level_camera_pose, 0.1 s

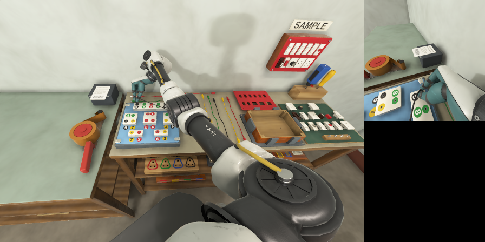R -218 495 557, -24 81 -54, -86 8 51, 0, tips 16 34 126, 18 50 125, 6 44 65, -10 43 58, -22 41 53. Base. Head -38 46. Camera 578, 4 77 64, 100 -5 0
R445624389476581446414508551000t500500500i500500500m500500500r500500500l500500500 B500500500 E500500

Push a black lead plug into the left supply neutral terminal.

R446624389476581447414508551000t499503498i499505500m500499505r500498504l501499504
